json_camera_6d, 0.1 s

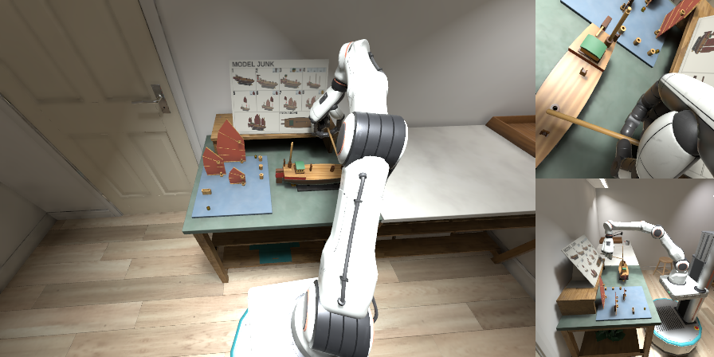R 265 -184 821, 44 58 69, -90 25 36, 0, tips 24 53 154, 26 77 156, 9 62 93, -14 58 83, -31 58 75. Base. Head -8 47. Camera 648, 0 -68 -73
{"arm": {"position": [0.265, -0.184, 0.821], "rotation": [-0.038, 0.775, -0.631, -0.900, 0.248, 0.359], "gripper": 0.000, "thumb": [0.024, 0.053, 0.154], "index": [0.026, 0.077, 0.156], "middle": [0.009, 0.062, 0.093], "ring": [-0.014, 0.058, 0.083], "little": [-0.031, 0.058, 0.075]}, "base": [0.000, 0.000, 0.000], "head": [-0.140, 0.822]}

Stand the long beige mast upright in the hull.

{"arm": {"position": [0.264, -0.187, 0.818], "rotation": [-0.040, 0.772, -0.634, -0.899, 0.250, 0.360], "gripper": 0.000, "thumb": [0.025, 0.059, 0.151], "index": [0.027, 0.071, 0.153], "middle": [0.009, 0.063, 0.090], "ring": [-0.014, 0.058, 0.081], "little": [-0.030, 0.059, 0.073]}, "base": [0.000, 0.000, 0.000], "head": [-0.140, 0.821]}
